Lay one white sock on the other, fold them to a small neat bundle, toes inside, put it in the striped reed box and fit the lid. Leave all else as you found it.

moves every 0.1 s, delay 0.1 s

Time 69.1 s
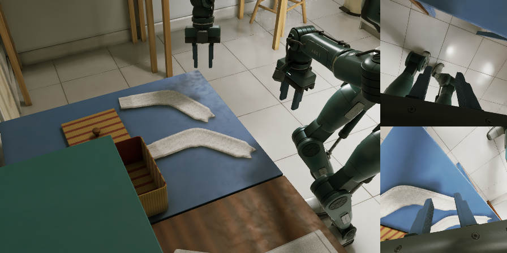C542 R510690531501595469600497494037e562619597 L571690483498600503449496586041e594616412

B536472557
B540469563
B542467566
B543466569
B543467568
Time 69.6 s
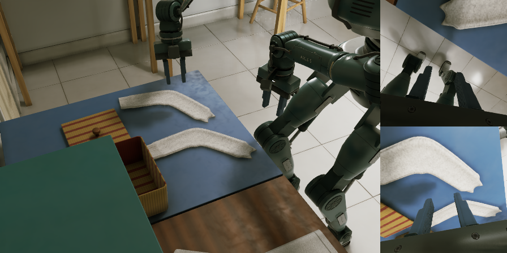C542 R487690509508595470599497516037e524619585 L557690476497600503432496573041e596616411

B542468566
B540470562
B536472557
B531476549
B525480541
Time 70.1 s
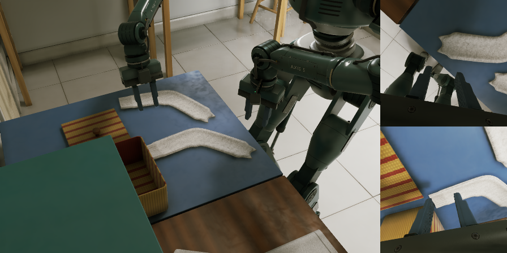C542 R469690479515595473592496539037e486619562 L545690464497600502416496555041e598616410

B519484531
B512489520
B505495509
hold
hold
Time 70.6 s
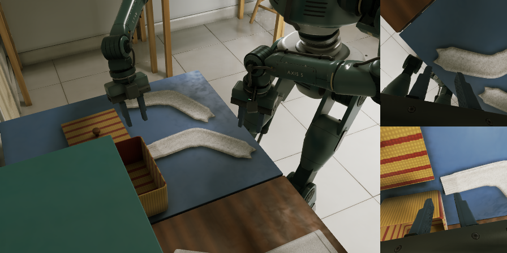C542 R463691465518595475587496548037e472619550 L540690458497600502411497546041e599616410

hold
hold
hold
hold
R502506498 L500507500
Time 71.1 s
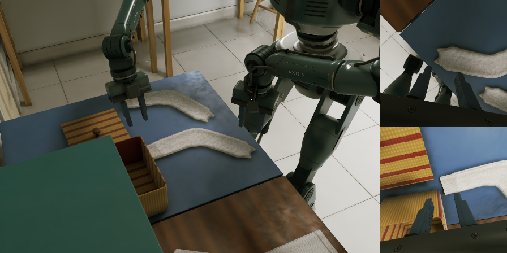C542 R464690465518595475588497548037e472619550 L541690458497600502411496546041e599616410

R503514496 L500514500
R505522494 L500523499
R507526493 L500529499
R508529492 L500531499
R507529492 L499530499500501500500
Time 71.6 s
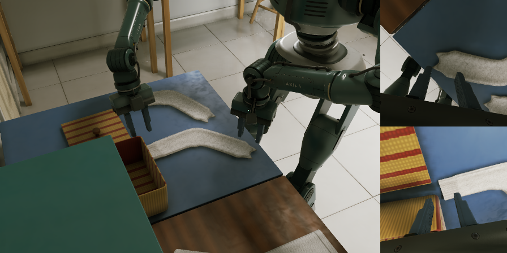C542 R466700463518595475587496548037e474624547 L541701458497600502411497546041e598622411

R506527493 L500528499
R504524495 L500525500e496511504
R502520497 L500520500e497508503
R501515499 L500516500e497507503
R500511500 L500512500
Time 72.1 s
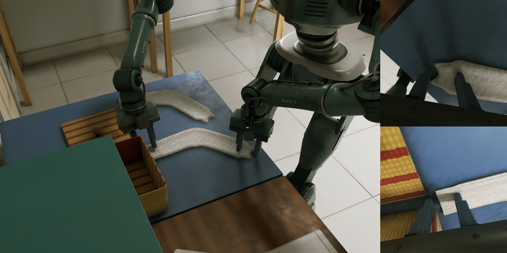C542 R469713460518595475587496548037e477631541 L540714458497600502412497547041e596629413

R500508500 L501510500
R500509500 L501511500
hold
hold
R500507500 L501509500
R501506501500500500487 L501506500500500499490
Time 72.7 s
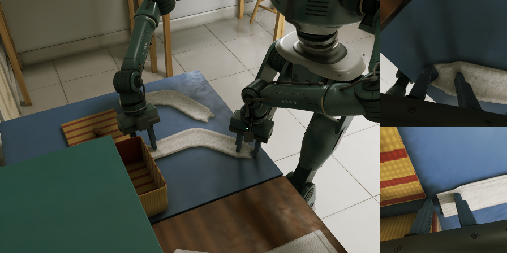C542 R468714460518595474588496548037e478633540 L540714458496600501412496547041e596630414

R502505501 L499505501500500499490
R503504502500500501479 L498504502500500499490
R504504503 L497504502500500499490
R504504504500501501492 L496504502500500499490
R505504504501500500494 L495503502500500499490
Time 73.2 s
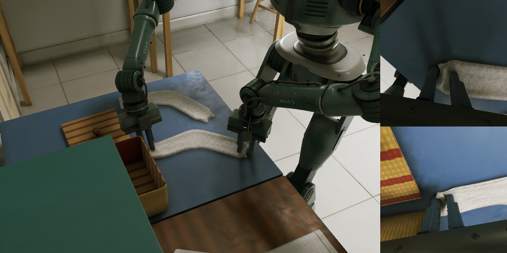C542 R470714460518595474588497548013e477632542 L538714459496600502412496547020e595630414

R505504504 L495503502500500499492
R504504503500500500495 L496504502500500499495
R503504503 L498503501
R502503502 L499502501
R502499502 L499498501
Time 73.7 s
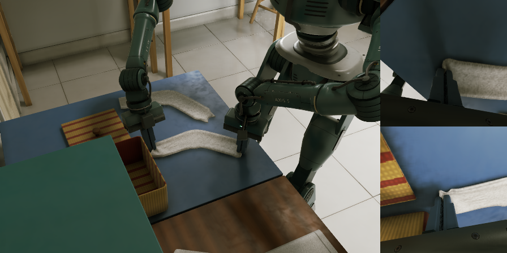C542 R472714461517595474588497548003e476631544 L536714460497600502412496547003e593630415

R501484501 L500484500
R500468500 L500468500
R500455500 L500456500e502473494
R500453501 L500453500
R500460500 L499460500
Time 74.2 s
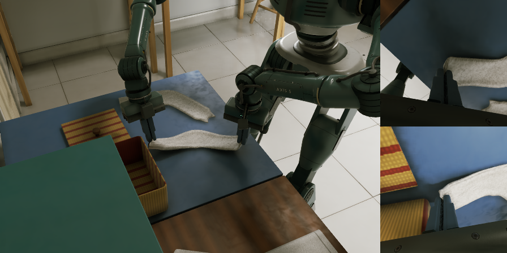C542 R472702462517595474588497548003e474625547 L536702460497600502412496547003e594624413

R501472500 L500472500
R501485500 L500485500
hold
hold
hold
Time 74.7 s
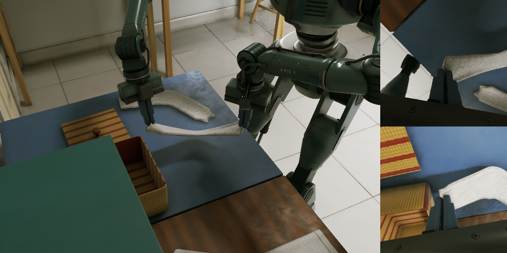C542 R472689462518595474588497548003e472618549 L536689460497600502412497547003e595617412

hold
hold
hold
hold
hold
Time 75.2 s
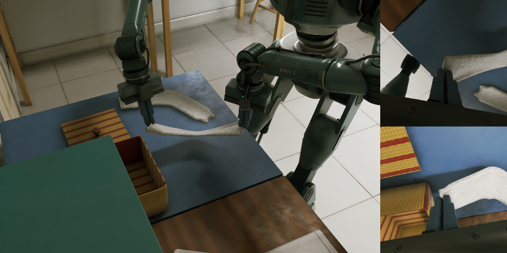C542 R472689462518595474588497548003e472619549 L536689460497600502412497547003e595617412

R498500505 L498500504
R496500511500501500500 L496500508500501500500
R493501520500503500500 L492501514500502500500
R490501528500504500500e495494525 L488501520500503500500
R487501535500504500500 L486501526500504500500
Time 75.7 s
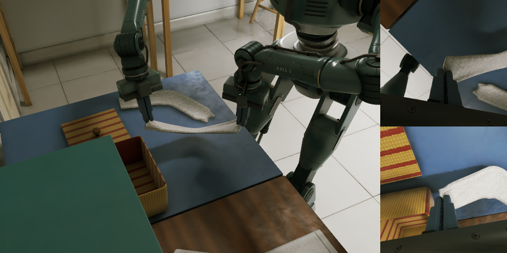C542 R471689467517595474589497546003e471618553 L534689463497600502412497548003e591617414

R486500540500504500500 L484501529500505500500
R485501542500505499500 L483501530500505500500
R485501542501505499500 L483500531500505500500e473500520
R486502542501505500500 L483500530500505501500
R486501543500505500500 L483501530500506501500
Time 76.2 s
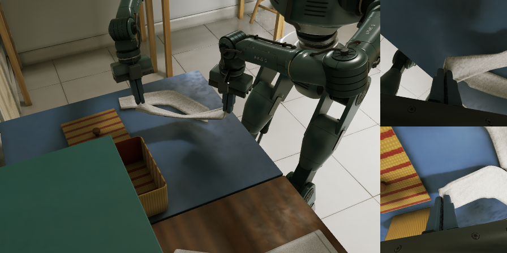C542 R463689488515595473592496538003e470616573 L526690479498600502417497555003e577619423

R485501543500505500500 L483501530500506500500
R485501542500505500500 L482501531500505500500
R485501542500505500500 L482501531500505500500
R485501541500505500500 L483501530500505500500
R486501537500505500500 L485501527500504501500e483501525
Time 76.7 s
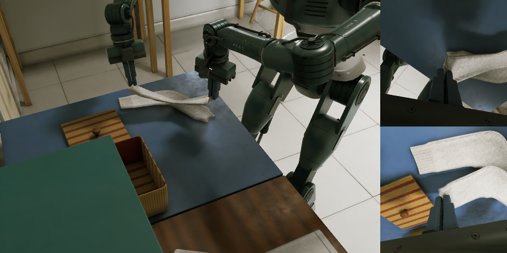C542 R455690511512595471595497530003e475616594 L516690495498600502423497564003e564621436

R489501531501504500500 L488501522500504501500e487498520
R493501523501503500500 L491500516500503500500
R495500515500502500500 L494500510
R497500507 L497500505
hold
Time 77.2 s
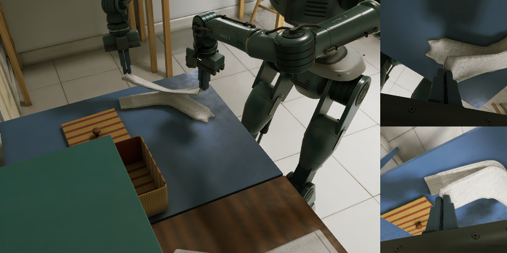C542 R450690526510595471597497523003e480615604 L510690506498600502427497568003e558621447

hold
hold
hold
R500507499 L500507499
R500514499 L500515498
R499523497 L499523497
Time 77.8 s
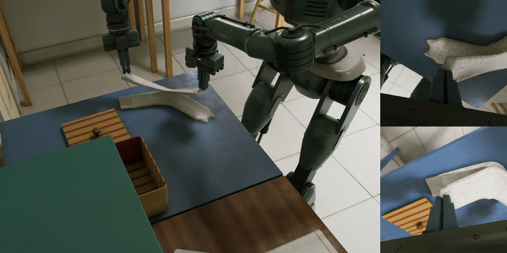C542 R449691526510595471597497523003e480616604 L510691506498600502427497568003e558622447

R498528495e493504486 L498528495
R497530490 L498530490
R496527487 L497528487
R497526488 L497525487
R497522491500500500510 L498522491500501500505
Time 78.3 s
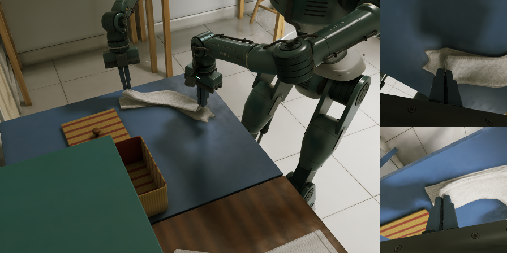C542 R448705522510595471597496523003e476619596 L509706502498600502427497568003e559630447

R498515495500500500505 L499515495
R498508497500501500512 L501509496500500500515
R496503498 L503504496
R495501499500500500522 L504501496500500500517
R494500499 L505500496
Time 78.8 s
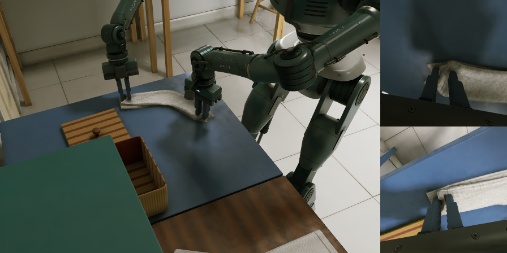C542 R447712519510595471597496523016e475622591 L509713499498600502427497568019e561634447

R494500499500500500516 L505500496500500500514
R495500499 L505500495
R495498499 L504498496e502494494
R497488499 L503488497
R502477498501501500500 L503476496
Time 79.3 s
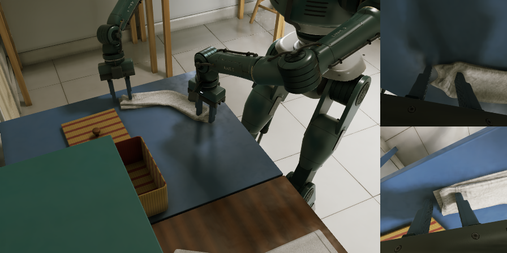C542 R444712519511595471597496523041e474623589 L512713497498600502427497568041e562633444

R516472495502507501500 L510468488
R530473490504513501500 L519466477
R543478486506517500500 L527469469
R550483485508520500500 L531473464e531477462
R552486484508522500500 L532475461
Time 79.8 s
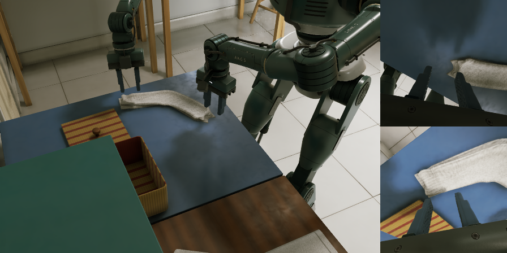C542 R455699515505597475600496507041e475617594 L519697488497600502427497568041e569623431

R553487483508523500500e493493481 L533476461
R553491484508522500500e491493472 L534477461
R551497484507522500504 L536479461
R551505485507522500500 L539482462
R550511485507521500510 L541483463500500500500
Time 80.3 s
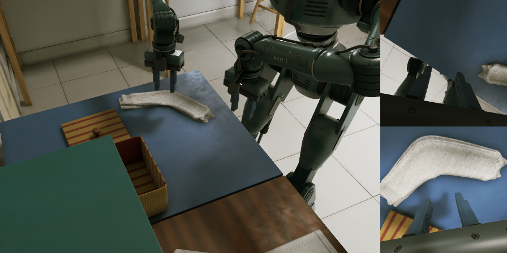C542 R483694506497599488594499467041e472614582 L538684466497600502427497568041e592613413

R550515485507521500500 L543484463e561486483
R548515486507520500500 L541485464
R540512489506516500500 L533489471
R528508492504512500500 L524492479
R514504496502507500500 L512495489
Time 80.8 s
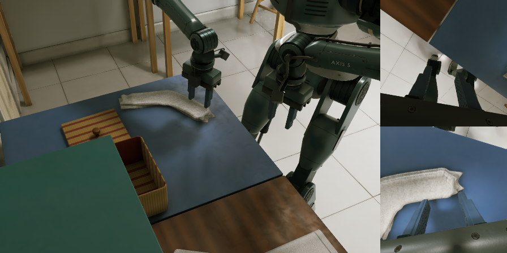C542 R509701499494600503577506436051e471621556 L559676447497600502427496568041e623608406

hold
R500500500
hold
R500501500
R500507501
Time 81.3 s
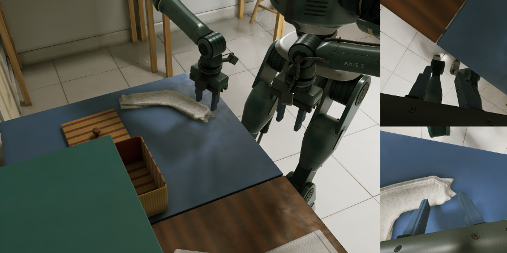C542 R513701498494600505573508432051e472623552 L562675445497600502427497568041e628607406

R500515502
R500521502
R500523501e501508498
R500521501
R500516500
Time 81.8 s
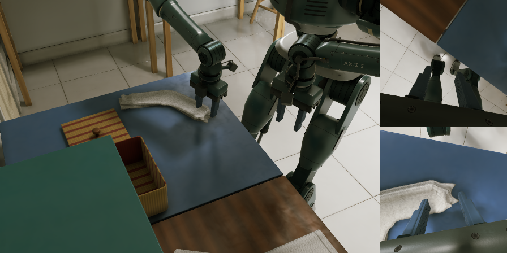C542 R513710498495600505573507432051e473627551 L562675445497600502427497568041e627608406

R500511500
R500507500500500500491
R498506501
R496505503500500500483 L500501499
R493505506
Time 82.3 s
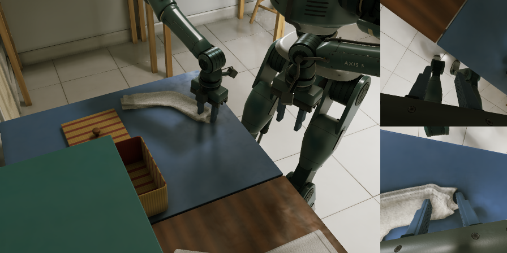C542 R513714498495600504573506432043e474629550 L562675445497600502427497568041e627608406

R494505506500500500490
R494505506501500500490
R494505506501500500490
R493505506500500500490
R494506506500500500494
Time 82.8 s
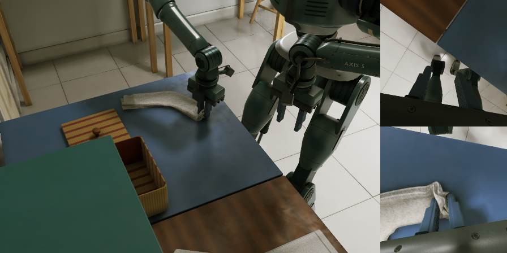C542 R511714500495600505573507432013e473628553 L562675445497600502427497568041e628608406

R494506506500500500495
R495506506
hold
R498505504
R498499504501499498500
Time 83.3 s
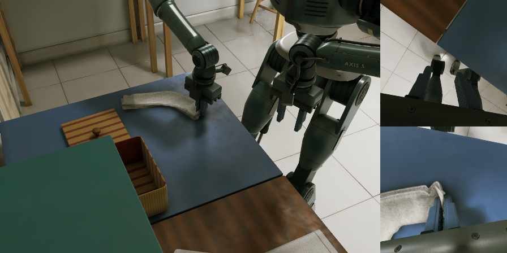C542 R509714502495600504573506432005e472628556 L562675445497600502427497568041e628608406

R497492505500497497500
R496480505498494494500
R493469507497492492500
R488468511496490491500
R485473514496490491500
